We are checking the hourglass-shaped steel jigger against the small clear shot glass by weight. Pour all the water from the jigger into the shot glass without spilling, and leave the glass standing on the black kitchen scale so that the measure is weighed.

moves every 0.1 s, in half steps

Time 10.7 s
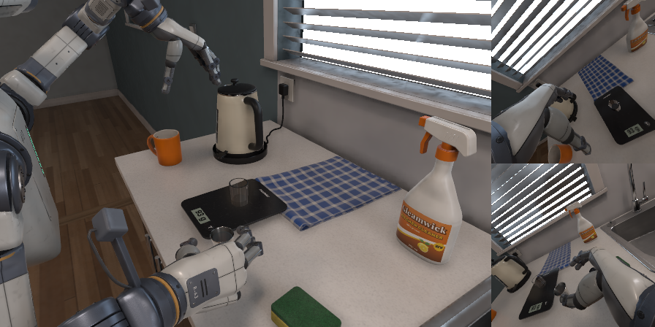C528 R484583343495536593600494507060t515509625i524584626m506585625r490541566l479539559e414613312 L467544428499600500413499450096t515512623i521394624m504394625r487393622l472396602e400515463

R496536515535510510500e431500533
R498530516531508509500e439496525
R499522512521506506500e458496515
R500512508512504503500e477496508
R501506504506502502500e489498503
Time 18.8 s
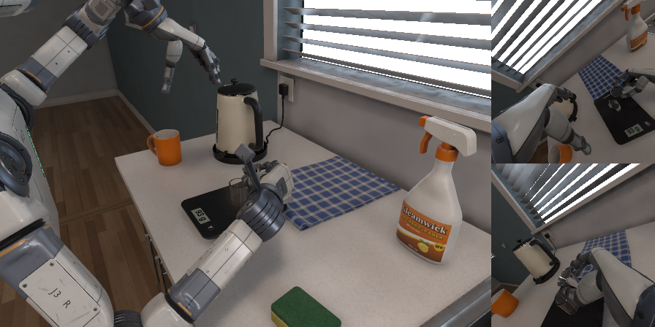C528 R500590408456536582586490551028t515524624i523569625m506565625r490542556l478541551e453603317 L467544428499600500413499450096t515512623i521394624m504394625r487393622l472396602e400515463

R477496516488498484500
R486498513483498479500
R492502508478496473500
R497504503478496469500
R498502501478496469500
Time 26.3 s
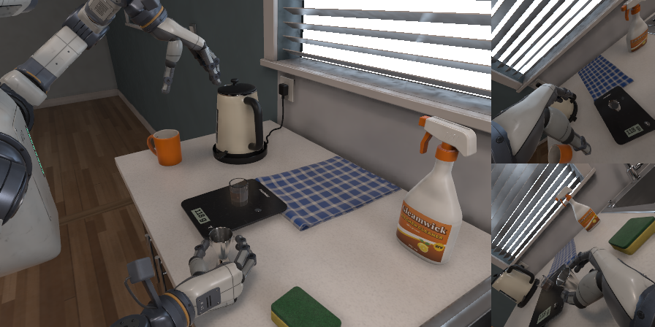C528 R484601362501512599600500499047t515516624i523577626m506577625r490541561l479539555e397598290 L467544428499600500413499450096t515512623i521394624m504394625r487393622l472396602e400515463

R501498490r500500502l500500502
R499494475t500496500i500505500m500505500r500500502l500500502e490502507
R500486456e482504514
R500476442t500495500i500505500m500505500r500500502l500500502e484502514
R499466437r500500502e488498507
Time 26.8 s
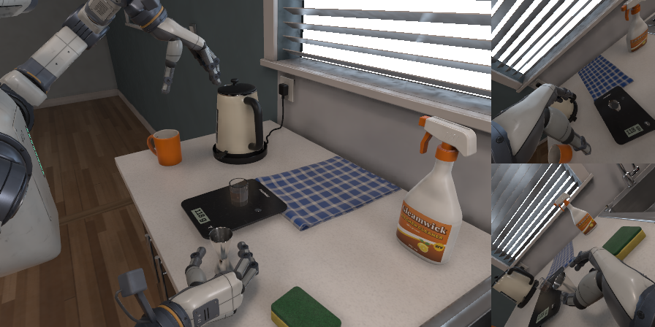C528 R484598354501513599600500499056t515512624i523582626m506582625r490540564l478539558e394598292 L467543428499600500413499450096t515512623i521394624m504394625r487393622l472396602e400515463

R499456435r500500502e493492494
R500446442e500488484
R500448454e507496491
R500458469e507502498
R500474484502500501500e506500500
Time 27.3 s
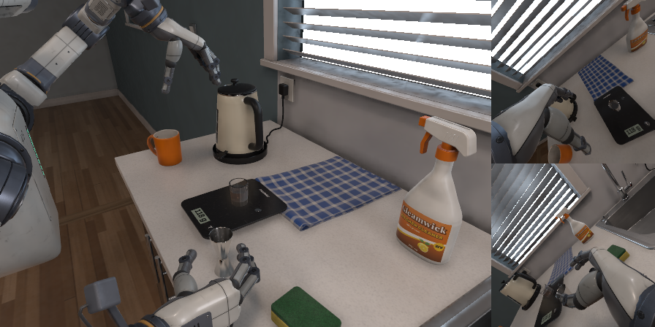C528 R484586340501513599600500499060t515510624i523584626m507584625r490540566l478539559e394597290 L467544428499600500413499450096t515512623i521394624m504394625r487393622l472396602e400515463

hold
hold
hold
hold
hold
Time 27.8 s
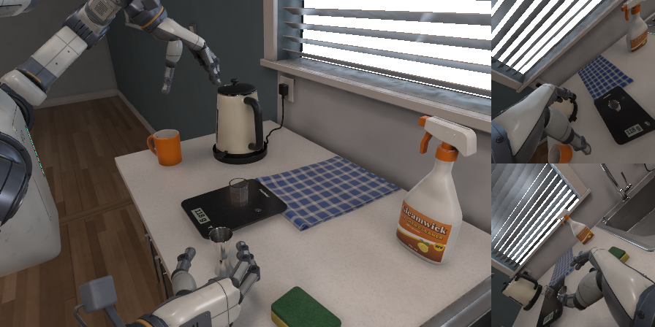C528 R484584339501512599600500499060t515510624i523584626m507584625r490540566l478539559e394596290 L467544428499600500413499450096t515512623i521394624m504394625r487393622l472396602e400515463

hold
hold
hold
hold
hold
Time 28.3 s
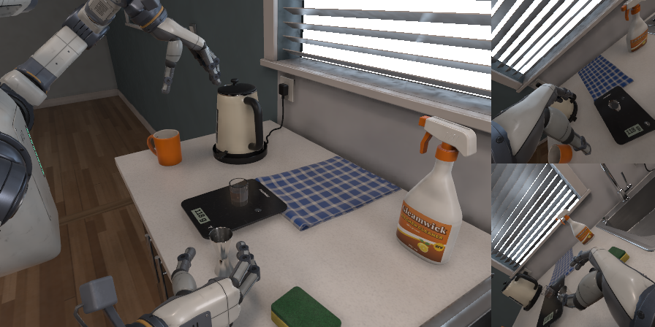C528 R484584339501512599600500499060t515510624i523584626m507584625r490540566l478539559e394596290 L467544428499600500413499450096t515512623i521394624m504394625r487393622l472396602e400515463

hold
hold
hold
hold
hold
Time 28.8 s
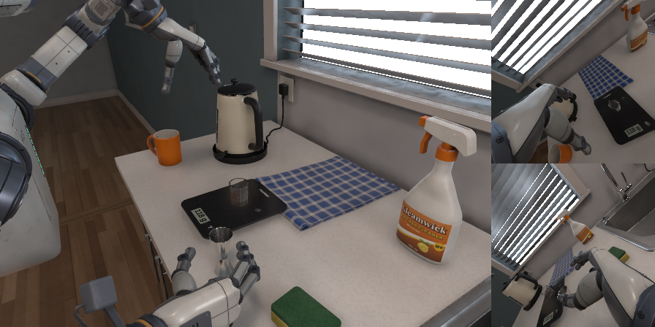C528 R484584339501512599600500499060t515510624i523584626m507584625r490540566l478539559e394596290 L467544428499600500413499450096t515512623i521394624m504394625r487393622l472396602e400515463

done
